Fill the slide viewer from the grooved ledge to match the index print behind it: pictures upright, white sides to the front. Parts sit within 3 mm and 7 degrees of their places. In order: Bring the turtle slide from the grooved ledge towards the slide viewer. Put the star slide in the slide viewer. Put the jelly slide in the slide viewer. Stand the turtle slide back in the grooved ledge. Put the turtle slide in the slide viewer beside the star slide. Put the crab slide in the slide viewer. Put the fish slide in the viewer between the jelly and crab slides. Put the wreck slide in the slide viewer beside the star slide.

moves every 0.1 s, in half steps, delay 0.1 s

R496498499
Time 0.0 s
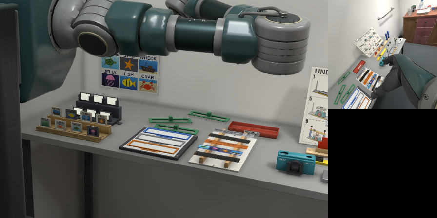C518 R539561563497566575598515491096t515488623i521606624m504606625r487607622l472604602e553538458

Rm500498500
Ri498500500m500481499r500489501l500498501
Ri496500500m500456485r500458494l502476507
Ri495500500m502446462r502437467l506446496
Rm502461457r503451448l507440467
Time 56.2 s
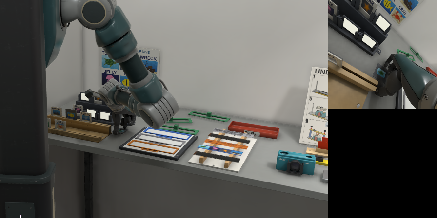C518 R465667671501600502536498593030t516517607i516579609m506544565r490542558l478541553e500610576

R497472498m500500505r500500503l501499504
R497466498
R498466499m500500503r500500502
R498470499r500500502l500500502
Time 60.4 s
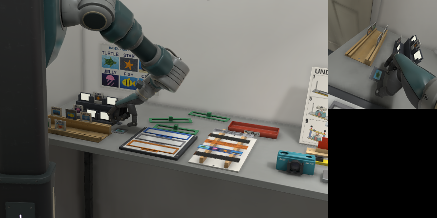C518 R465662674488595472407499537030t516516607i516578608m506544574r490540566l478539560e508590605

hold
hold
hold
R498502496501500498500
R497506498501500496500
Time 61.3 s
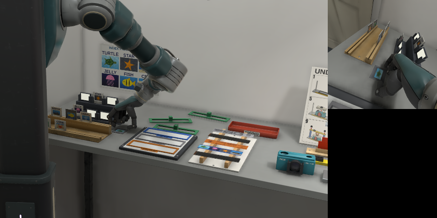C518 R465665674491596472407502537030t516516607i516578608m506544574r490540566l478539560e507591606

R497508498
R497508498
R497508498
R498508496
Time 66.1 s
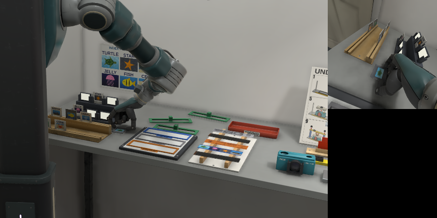C518 R464666674490596473407501537027t516519607i516576607m506545565r490542558l478541552e506592605

R498492499
hold
hold
hold
R497486498i501495499m500500499r499501499
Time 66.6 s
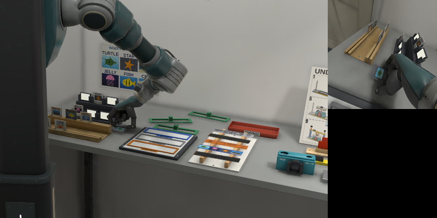C518 R465665674490596473407501537027t516519607i516576607m506545565r490542558l478541552e507591605

R498474496i501494499
R498468496507500498500m500500499r500501498l500500499
R498470496514500495500t500504499m500500499
R496470495522500491500
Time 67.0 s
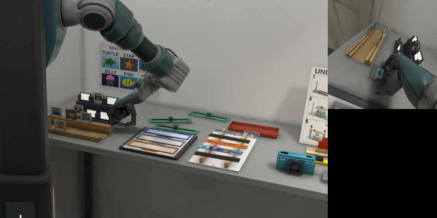C518 R464660674490596474407501537027t516518607i516576608m506545564r490543557l478542552e510590604

R493470492530500487500
R490472490534500485500
R488474489534500485500
R485476486532500487500
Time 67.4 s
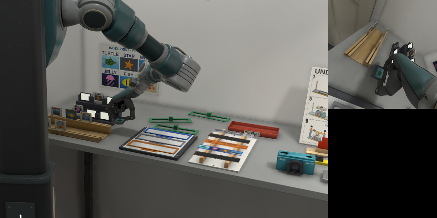C518 R464655673498600494407501538027t516518607i516576608m506545563r490543556l478541551e517587596

R482478484534498488500
R479480484535498487500
R478482483534500485500
R476486482534500485500
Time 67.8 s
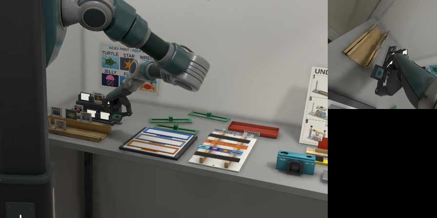C518 R461650671508598519407500537027t516518607i516576608m506545563r490543556l478541551e523585588

R475488481535498487500
R475490481535498487500
R473492479534500485500
R472496481534500485500
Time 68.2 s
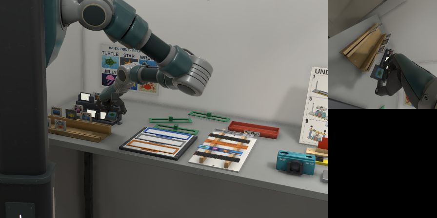C518 R457647669517589542407500537027t516518607i516576608m506545563r490543556l478541551e524587580

R472498481535500487500
R473502482535500487500
R473504482535498487500
R473506482535498484500
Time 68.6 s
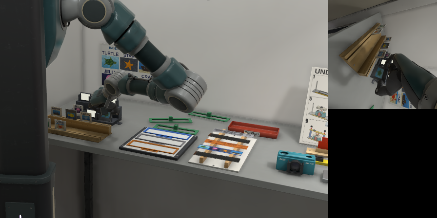C518 R452646666525574563407499538027t516518607i516576608m506545563r490543556l478541551e519596569

R473510482535500484500
R475514483534500485500
R479518484530500487500
R484528488519500492500
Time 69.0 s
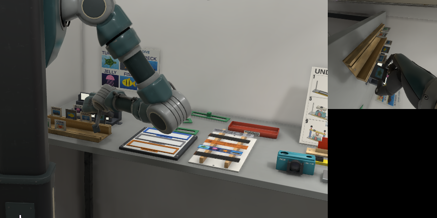C518 R447647663531554579407499537027t516518607i516576608m506545563r490543556l478541551e506607555

R489536492508500496500
R494530498
R498518499
R498508499
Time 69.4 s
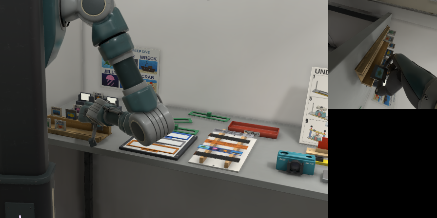C518 R445653661533546583407499537027t516518607i516576608m506545563r490543556l478541551e496612547

R498504499
hold
hold
hold
hold
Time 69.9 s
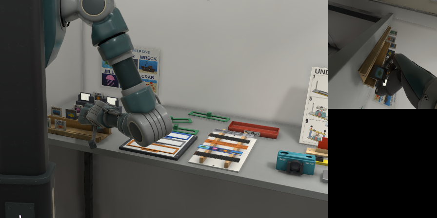C518 R445654661533546583407499537027t516518607i516576608m506545563r490543556l478541551e495612546

R502502501496498505500
R505504504494498508500
R508506503495498506500
R504508501
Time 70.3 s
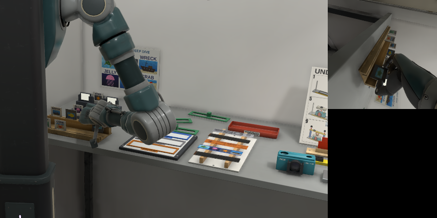C518 R446655662530549582407497536027t516518607i516576608m506545563r490543556l478541551e498611548

R502506501
R499504502
R497504500
hold
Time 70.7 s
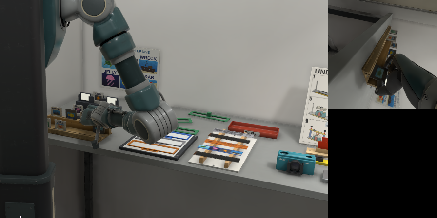C518 R446657662530549582407497536027t516518607i516576608m506545563r490543556l478541551e499611549

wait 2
R500498500t500502500i500497499
Rt499500500i500499500
R498498499t499499500i500501500
Rt499498500i500502500
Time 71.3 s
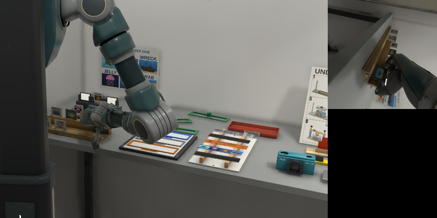C518 R446657663530549582407497536027t516518607i516576608m506545563r490543556l478541551e498611549

Rt500497501i500503501m500500501
R497498498m500499505r500498503l500499501
R494494491m500500506r500498506l501498505
R492486484i499501500m500500506r500498506l501499504
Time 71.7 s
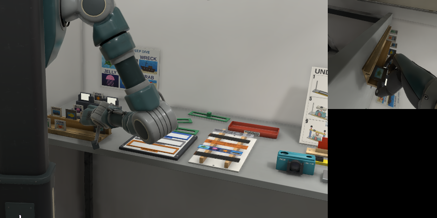C518 R446657662530549582407497536031t515515608i516578609m506544565r490542557l478541551e498611549

R490470480m500500506r500500502l500499503
R492454481m500499505r500500502l500500502
R495434486r500500502
R498424493l501500502
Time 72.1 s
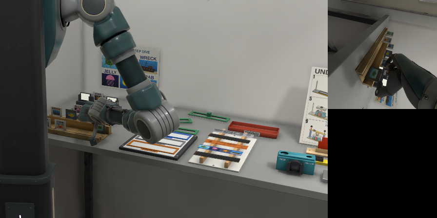C518 R445651659530549582407497536031t516515608i516579609m506544573r490541562l478539556e501609547

R498434499r500500502
R498454499r500500502l500500502
R498476499
Rr500500501
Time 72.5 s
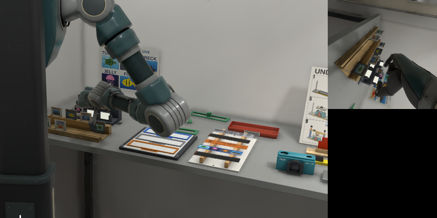C518 R445638658530550582407497536031t516515608i516579609m506543574r490541565l479539558e508605550

hold
hold
hold
hold
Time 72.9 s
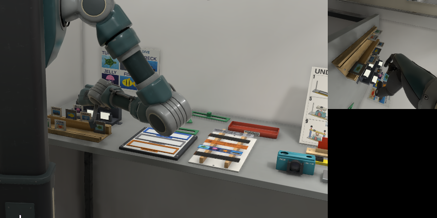C518 R445637658530549582407497536031t516515608i516579609m506543574r490541566l478540559e508605550

Ri500500501
Rt501497506i499505508
Rt502489513i498514514
Rt500480514i500521512
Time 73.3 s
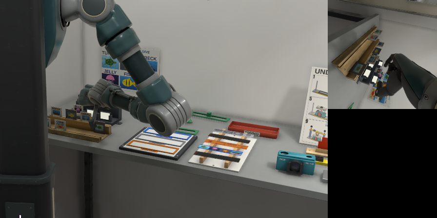C518 R445637658530549582407497536033t516514610i515581612m506543574r490541566l478540559e508605550

Rt497479508i501516506
Rt500486503
Rt501494500i501504500
Rt500497500
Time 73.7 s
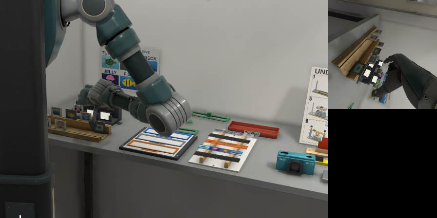C518 R445637658530549582407497536068t515491623i515603624m506543574r490541566l478540559e508605550

hold
Rt499504501i500499500
R498500499497498500500t500510501i500494502
R498500499496496499500t500514501i500489502
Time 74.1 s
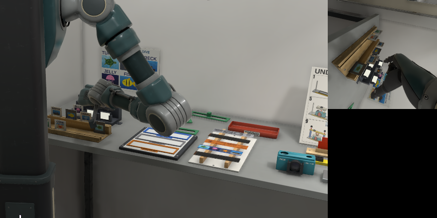C518 R445637658530549582407497536070t515489623i515605624m506543574r490541566l478540559e508605550

R499498502492490497500t500512500i500485501
R499498502489484494500t499511500
R502498504483480492500t499512500i499491499
R503500502479476491500t500514500i500489500
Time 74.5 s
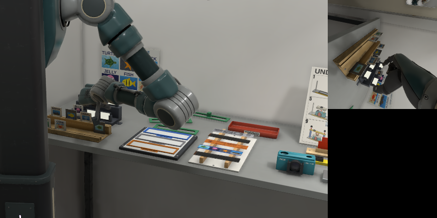C518 R445637658525553581404500529046t515506625i516589626m506543574r490541566l478540559e514601557

R503500502476470489500t500512500i500488500
R503500502471466488500t500510500i500488500
R504498505470464487500t500508500i500488500
R505498506467462487500t500499500i500497500
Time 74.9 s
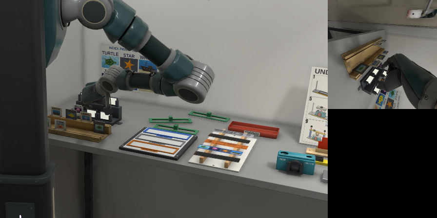C518 R445637659513565575401511508024t515521625i515575625m506543574r490541566l478540559e526586575

R504498505465460486500t501509498i501489498m500500499r500500499l501500499
R504498505465458486500t500503500i499496500m500500501r500500501l501500501
R499498504465456486500t500506499i500494499m500501500r499500500l501500500
R496498505462456487500t500498501i500502501m500500501r500500501l500500501
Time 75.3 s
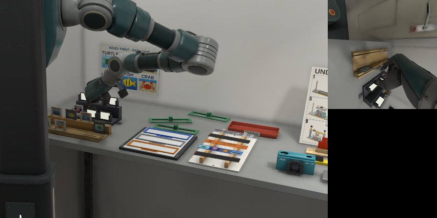C518 R446638660501580560405520475011t515528624i516565625m506543574r490540566l479539559e530571592

R494498505462458487500t500499500
R495500506465458486500
R496500505467460487500
R496500505470462487500
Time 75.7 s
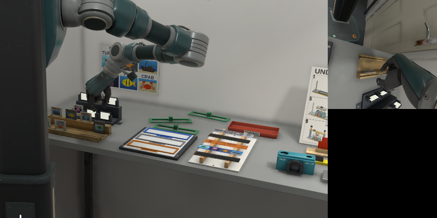C518 R445639661495593537421519442013t515527624i516567626m506543575r490540566l479539560e523571605

R495500504471466488500
R496500502474470488500
R498500503478474489500
R499500502483478492500
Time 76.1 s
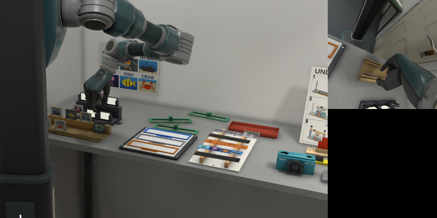C518 R445639661496599515440510421013t515527624i516567626m506543575r490540566l479539560e512572617

R497500500488484493500
R498500499492490494500
R497510500
R498526499
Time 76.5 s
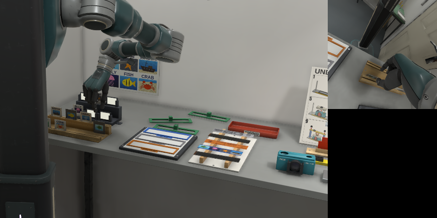C518 R445639661500600505451505413013t515527624i516567626m506543575r490540566l479539560e506572622

R498538496500500500500
R497540498
R497540498
R497538498
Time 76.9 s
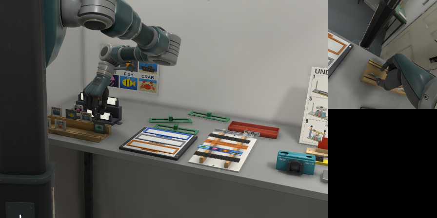C518 R445646661500600505451504413013t515527624i516567626m506543575r490540566l479539560e503575622

R498528496
R498518499
R498508499
R498504499
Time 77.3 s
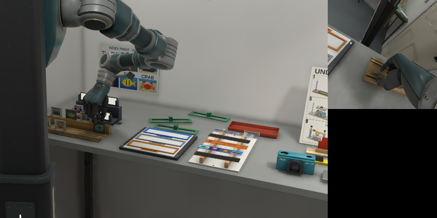C518 R445653661500600505451504413013t515527624i516567626m506543575r490540566l479539560e501578622

hold
hold
Rt500501500i499498499
Rt500504500i500494500
Ri500495500
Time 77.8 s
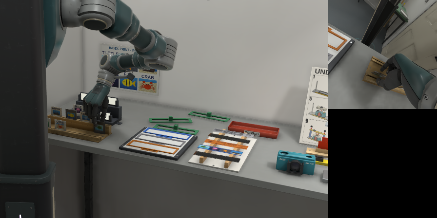C518 R445653661500600505451504413013t515527624i515566625m506543575r490540566l479539560e501578622

Rt500504500i500495500
Rt500504500i501494500
hold
Rt500504500i501494500
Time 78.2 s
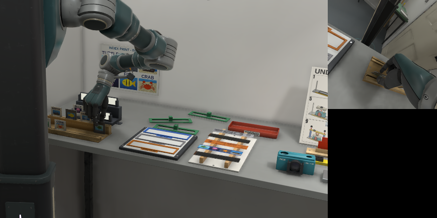C518 R445653661500600505451504413004t515532624i516559626m506543575r490540566l479539560e501578622

Rt500504500i501494500
Rt500504500i501495499
Rt500504500i500496499
Rt500501500
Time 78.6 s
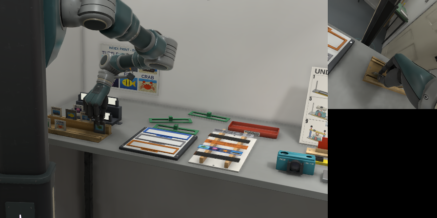C518 R445653661500600505451504413000t515536624i517553626m506543575r490540566l479539560e501578622

Rt500504498i501494498m500500499r500500499l500500499
Rt501508497i502489496m500500497r500500497l500500497
Rt501511496i502488495
Ri502489496m500500497r500500497l501500497
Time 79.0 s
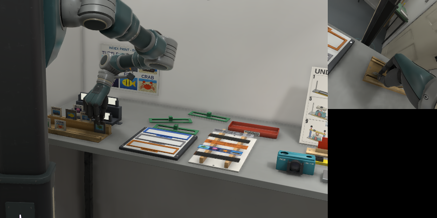C518 R445653661500600505451504413000t515537624i517551625m506543573r490540565l479540558e501578622

Rm500500497r500500497
R497496498m500500497l501501498
R497488498m500500497r500500497l500500498
R498478499
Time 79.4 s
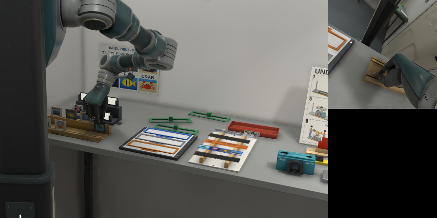C518 R445653661500600505451504413000t515538624i518551625m506543569r491540561l479540555e501578622

R500480497m500500497r499500497l500500498
R500490497
Rm500500497r500501498l500501498
hold
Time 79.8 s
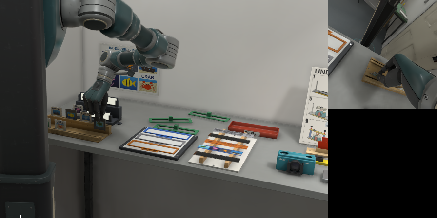C518 R445650661500600505451505413000t515538624i518551625m506543566r490540558l479540553e502577622

R497498498
R498486499m500501499r500501499l500501499
R498468499e508482506
R496452505500510500500
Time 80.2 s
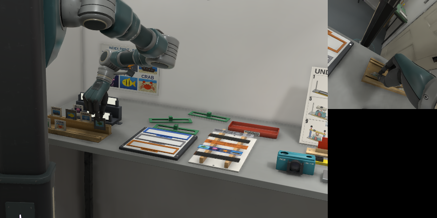C518 R445649661500600505451504413000t515538624i518551625m507544564r490541557l478541551e502577622

R493444512498522499500t502510497m500501499r499501499
R490448520497540500500
R488460526499558502500
R487470528499568502500
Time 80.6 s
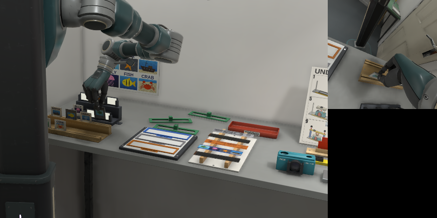C518 R444638664501600504438504422000t516538624i518551625m506545563r490542556l478542551e506573622

R487474530499570502500e525492484
R486476532499570502500e522492484
R486478535499570502500e521494483
R485482533500570503500e521496483
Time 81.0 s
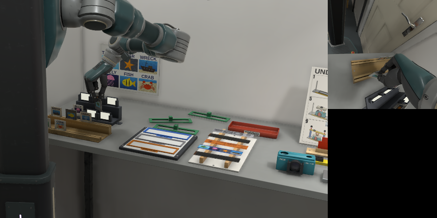C518 R441633671502600502408502462000t516538624i518551625m506545563r490542556l478542551e511571619

R483482535500570503500e519494485
R483482535500570503500
R485484536500570503500
R483486535500570503500
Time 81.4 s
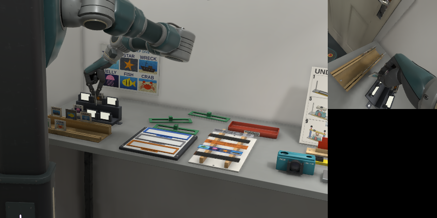C518 R438629679500600500401500512000t516538624i518551625m506545563r490542556l478542551e514570616

R483488535500570503500
R482488537502570501500
R482488537502570501500
R482488537502572501500
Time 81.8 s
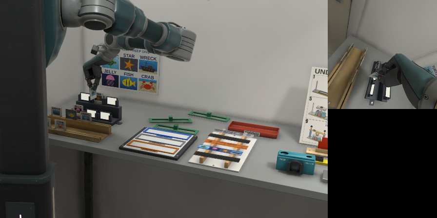C518 R435627687499600500419499559000t516538624i518551625m506545563r490542556l478542551e514570616

R482490537502572501500
R482492537502572501500
R484492538502572501500
R484494538503570500500
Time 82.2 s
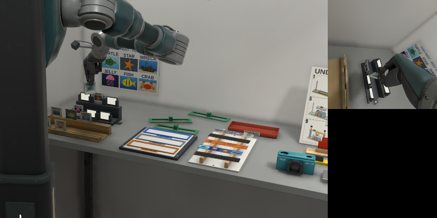C518 R432624695498600501459498591000t516538624i518551625m506545563r490542556l478542551e508574619

R482496537503570500500e433518535
R482498537503572500500e425514539
R484498538501572498500
R481500538501564498500
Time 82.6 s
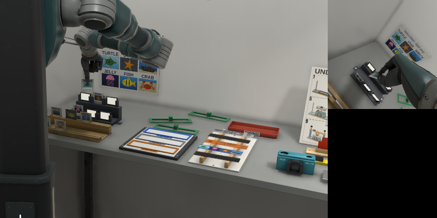C518 R429624704498600504509497600000t516538624i518551625m506545563r490542556l478542551e495578626

R481502538502556497500
R483508535501538498500t503510496i501490496r500501500
R487516530
R494516518
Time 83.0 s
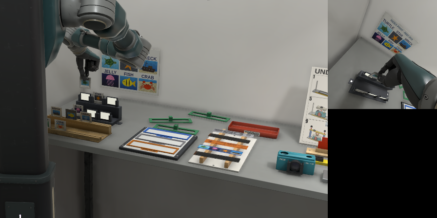C518 R425624712501600504547496588000t516538624i518551625m506545563r490543556l478542551e477580633

R496512505
R497508498
R497506498
hold
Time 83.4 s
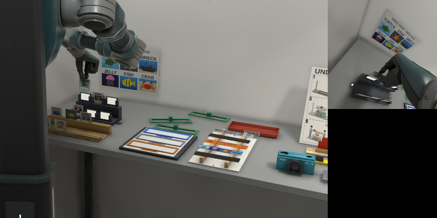C518 R424627715500600504548496588000t516538623i518551625m506545563r490543556l478542551e474580633

hold
hold
R498500496501500498500
R498504496505502494500
R496508495509504492500
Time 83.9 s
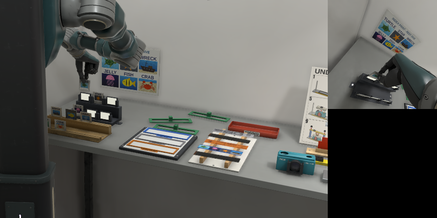C518 R424628715501600504548496588000t516538623i518551625m506545563r490543556l478542551e474580633

R496510495508502493500
R495510496506502495500
R497510498
R497510498
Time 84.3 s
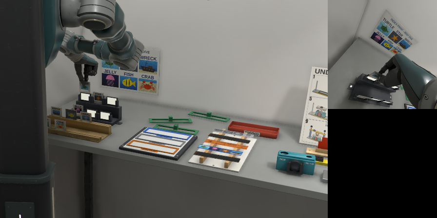C518 R424630715506599510549489586000t516538623i518551625m506545563r490543556l478542551e473582633

R498508499
R498510499
R500510497
R500510497
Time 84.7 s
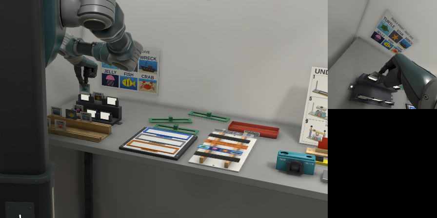C518 R424632715506599510549488586000t516538623i518551625m506545563r490543556l478542551e472582632

R500510497
R498510499e498496503
R498510499
R498508499
